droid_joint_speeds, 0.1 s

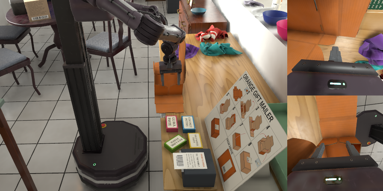R joints 62 34 -99 94 -64 -27 56, 402 -120 822, 4 0 -100, -100 0 -4, 72. L joints -8 40 -19 107 -40 -42 73, 441 197 846, 43 -23 -87, 11 97 -20, 0. Torso joints 838. Base. Camera 313 -1296 1560, -4 82 -57, 100 2 -4

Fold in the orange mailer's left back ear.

[0.00, 0.00, 0.00, -0.01, 0.00, 0.00, -0.01, 0.34, 0.25, -0.14, -0.12, -0.40, 0.27, 0.25, -0.37, 1.00, 0.001, 0.000, 0.000, 0.00]
